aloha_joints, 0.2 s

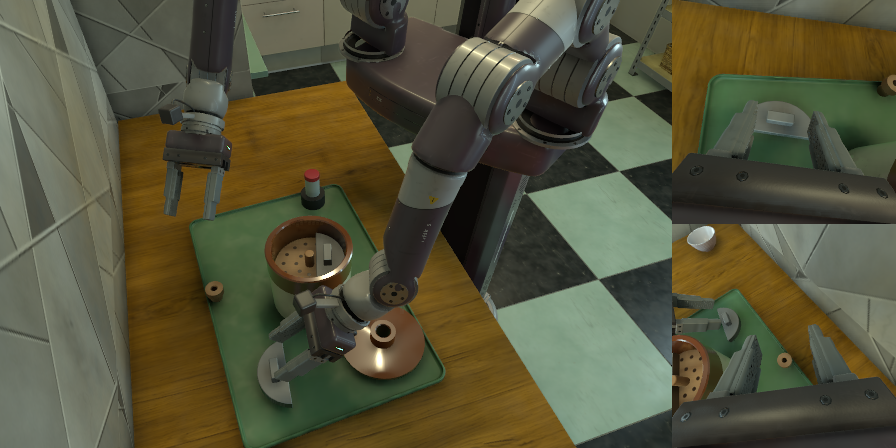R joints 13 29 30 106 122 42 17, 538 -168 202, 66 44 -62, 56 -83 1, 54. L joints -4 38 59 62 -48 -31 -159, 572 68 72, 59 -43 -68, -59 -81 0, 57. Torso joints 774. Base. Camera 798 385 779, -50 -46 -73, -67 74 0
[-0.065, 0.668, 1.033, 1.084, -0.846, -0.548, -2.779, 0.61, 0.226, 0.499, 0.517, 1.843, 2.122, 0.735, 0.295, 0.57, 0.774, 0.000, 0.000, 0.000]

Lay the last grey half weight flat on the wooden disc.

[-0.064, 0.678, 1.031, 1.076, -0.846, -0.549, -2.779, 0.61, 0.226, 0.500, 0.516, 1.843, 2.121, 0.735, 0.296, 0.57, 0.774, 0.000, 0.000, 0.000]
